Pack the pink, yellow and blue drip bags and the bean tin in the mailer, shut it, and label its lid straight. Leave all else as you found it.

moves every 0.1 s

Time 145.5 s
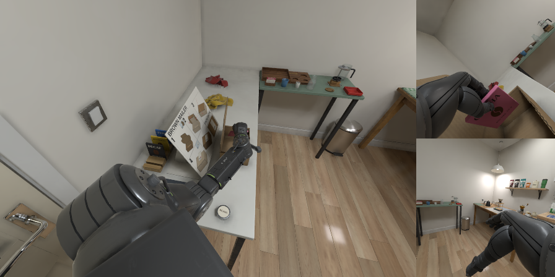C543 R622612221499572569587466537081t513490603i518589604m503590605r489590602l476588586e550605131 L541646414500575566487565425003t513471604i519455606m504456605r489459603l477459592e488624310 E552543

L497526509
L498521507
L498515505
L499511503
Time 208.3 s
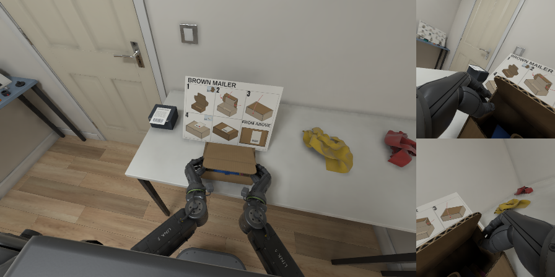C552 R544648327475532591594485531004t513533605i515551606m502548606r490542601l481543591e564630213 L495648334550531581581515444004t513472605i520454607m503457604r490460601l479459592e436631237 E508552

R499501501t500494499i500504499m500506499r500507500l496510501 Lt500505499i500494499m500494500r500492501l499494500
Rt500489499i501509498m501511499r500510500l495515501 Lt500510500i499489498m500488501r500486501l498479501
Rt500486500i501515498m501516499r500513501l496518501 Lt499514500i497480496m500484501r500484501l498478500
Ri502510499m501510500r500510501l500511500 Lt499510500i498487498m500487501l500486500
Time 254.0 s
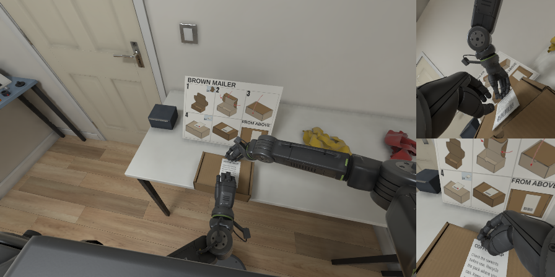C552 R520651340438577487523534591000t511539600i520540603m502540604r491538598l480541590e599585281 L517645309506566575481574436008t512471604i518451605m504450605r489451603l477449592e440631230 E508552

R498499498 L491510463504506492500t500495500i500505500m500504500r500506500l500506500
R499499498m500501501 L493519471504506492500t500496500i500505500m500504500r500505500l500506500
Ri499500500 L496527482504507492500t500495500i500505500m500504500
L499534492504506492500t500496500m500504500
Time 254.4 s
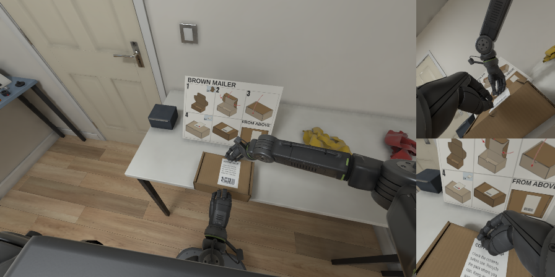C552 R520651339438577486523534591000t511539600i520540603m502541605r490540599l479543591e599585281 L515650299518561577484579441000t512466605i518456606m504454605r489457603l477456592e432629228 E508552

L502537499504506492500t500498499m500501500
Ri500499500 L503533507t501494498i500505498m500501500
L504525513t501488496i499508497m500502499
R499501498 L504514515t501489496
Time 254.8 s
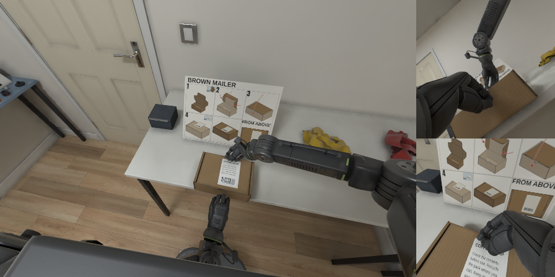C552 R520651339438577486523534591000t511539600i520540604m502541605r490540599l478543591e599585281 L517662300526557578487582445000t512464604i518457606m503456605r489458602l477457592e433630235 E508552

R498501496 L503506513t501496499i499504499m500501500
R498501494 L503501514
R497501492t497498501m501500500 L503500516
R497502492r499504502 L504500520i500504499
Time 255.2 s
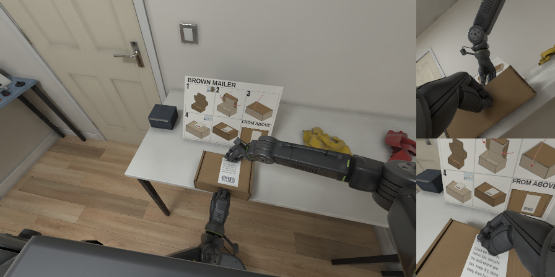C552 R520651338438577487523534591000t511539600i520540604m503541605r490542600l477543592e600585280 L518663305526557578487582445000t512464604i517457606m503458605r489458602l477457592e436631238 E508552

R497503492 L505500522i500503499
R498503491 L506500523
R497503490 L505499523t501496498i500502499
R497503490 L505499521
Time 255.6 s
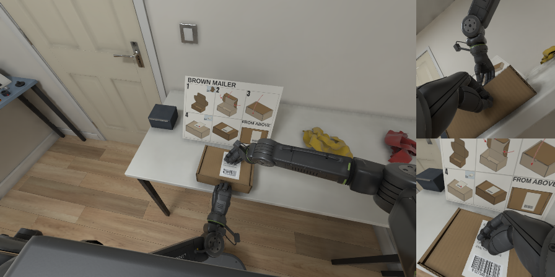C552 R519651336438577487523534591000t511539601i520540604m503541605r490542600l477543592e600586279 L520663312526557578487582444000t512465605i518458605m504458604r489458602l477457592e438631242 E508552

R497503490 L504499518
R496503487 L502500512
R496503483e503502495 L501500507
R495503483
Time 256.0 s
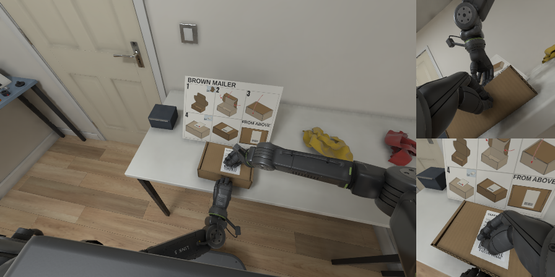C552 R518651332438577487523534591000t511539601i520540604m503541605r490542600l477543592e601587278 L521663317526557578487582445000t512466604i518459605m504460604r489458602l477457592e440631245 E508552

R496503487
hold
R499502496
hold
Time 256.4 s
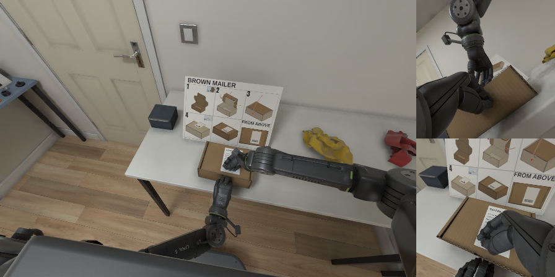C552 R517652329438577487523534591000t511539601i520540604m503541605r490542600l477543592e602588277 L521663318526557578487582445000t512466604i518459605m504460604r489458602l477457592e440631245 E508552

Li501500500
Lt500495498
R499499498t497498500 L499499500i500499500l499499500
R500487497t496488503i501507502m499510503r499508503l498506502 L497495493t500506501i501490503m499489503r499491502l498491502
R503474496501500500500t496469504i501525503m498528503r498525504l497521502 L493490486t500524502i502474504m499475504r499476502l498479502
R510469490508500497500t497458502i499538501m498536501r500533501l499533498 L489486481500501499500t500536500i502460501m500468501r500469500l500468498
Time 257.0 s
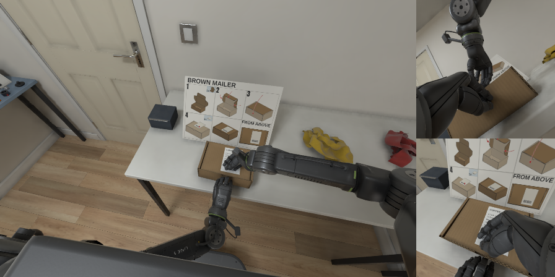C552 R517650328438577486523534591001t509532602i521544605m503547607r489548603l476547593e603586276 L520663316526557578487582444002t511469605i519455606m503453606r489452604l476451594e438631243 E508552

R517473483514501494500t500468499i498531498m501524498l501529496 L484484481t500530499i500470499r501473498l501475496
R523480478519501492500t502483498m502514497l502516496 L479482485500502499500i498481496m501484498
R526485476521501491500t502495499i499506499m502506498r500507499l502506498 L474480491499503499500i498493498m500491499r501492498l501493497
R527487475522501491500t501500500i499502500l501503499e523500466 L467478499498504498500t501502500i499499499
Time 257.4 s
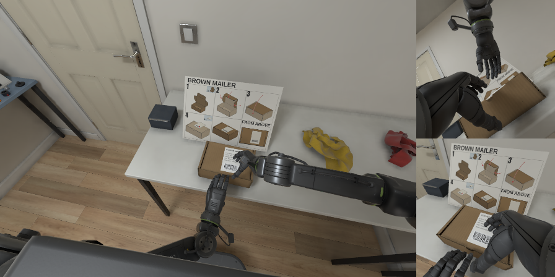C552 R525640323445583503526513596071t509495603i519580605m503579606r489579603l476580590e611585268 L514656310528558577486581444070t512502604i519417606m503421606r489421602l477424591e429629239 E508552

R527487475522501491500t502501501 L460476505498505497500
R527487475522501491500 L456474508498505496500t501499500i499502500
R527488475522501491500t502501501 L455473509498505496500
R527488474522501491500 L456473508498505496500
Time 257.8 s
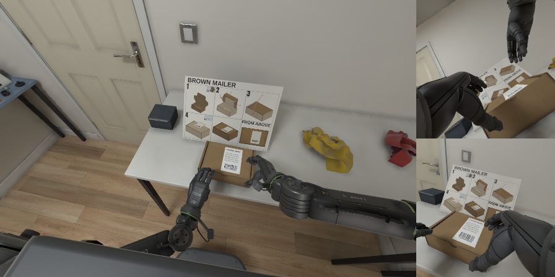C552 R534636316453585523527489596072t511496604i519580605m504581605r489581602l477581589e618585255 L501648312534559573485580442070t513502605i518419606m503419606r490419602l477420590e412623239 E508552

R528488474522501491500t501501500i499500500 L456473508498506496500
R528488474522501491500 L456473509497506496500e451462513
R528489475522501491500t501501500i499500501 L455473509497506496500e453458515
R528489475522501491500 L456473510497505496500e455453515
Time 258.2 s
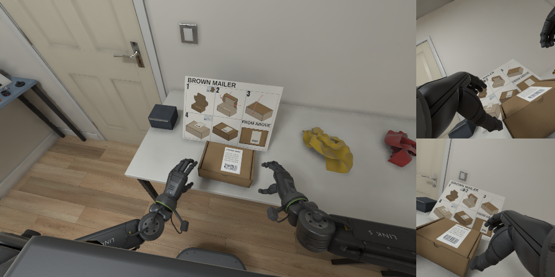C552 R546631307464580548525458587070t512497604i518581605m504581605r489581602l477581589e623583241 L484638316543560567485578440070t513502604i517419606m503419606r490419602l477420590e395610244 E508552

R528489475522501490500 L456474509498505497500
R528489474522501490500 L456473509498505497500
R526490475521501491500 L459475508498505497500
R518494482515500494500 L471482505
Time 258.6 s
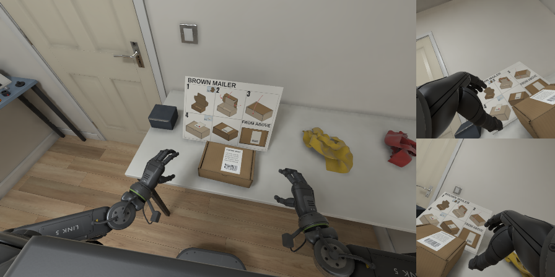C552 R555628301473570566520437575070t512498604i517580606m504581605r489581602l477581589e626578231 L471630318549560563484577438070t513502604i517419606m503419606r490419602l477420590e381591249 E508552

R509497491508500497500
L496497501500500499500
hold
hold
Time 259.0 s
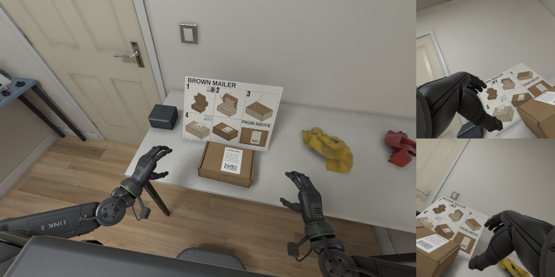C552 R559626298475564573518429568070t512498604i517580606m504581605r489581602l477581589e626577229 L466627320551560561484577438070t513502604i517419606m503419606r490419602l477420590e379586250 E508552

L500500499
hold
R500500498 L500500498
L501500497
hold
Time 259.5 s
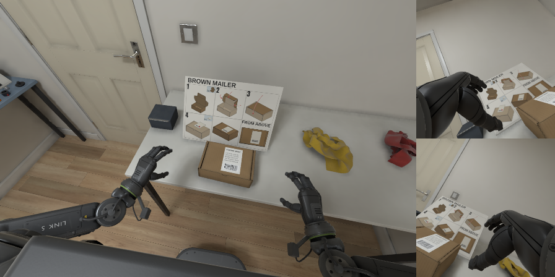C552 R559627298475564573518429568070t512498604i517580606m504581605r489581602l477581589e626577229 L466627319551560561484577438070t513502604i517419606m503419606r490419602l477420590e379586250 E508552

hold
hold
hold
hold
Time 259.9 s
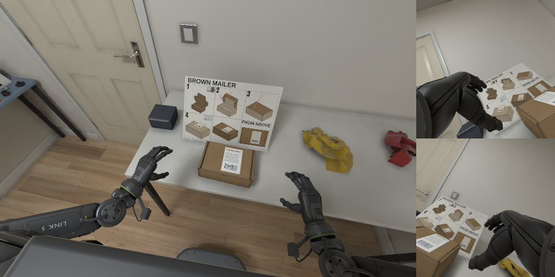C552 R559627297475564573518429568070t512498604i517580606m504581605r489581602l477581589e626577229 L466627319551560561484577438070t513502604i517419606m503419606r490419602l477420590e379586250 E508552

hold
hold
hold
hold
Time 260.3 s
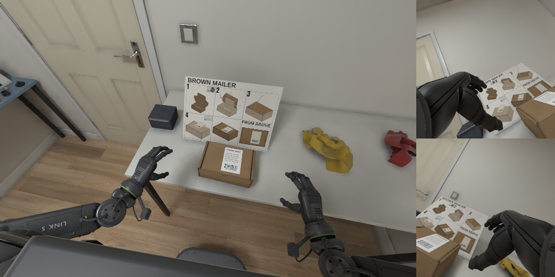C552 R559627297475564573518429568070t512498604i517580606m504581605r489581602l477581589e626577229 L466627319551560561484577438070t513502604i517419606m503419606r490419602l477420590e379586250 E508552

done
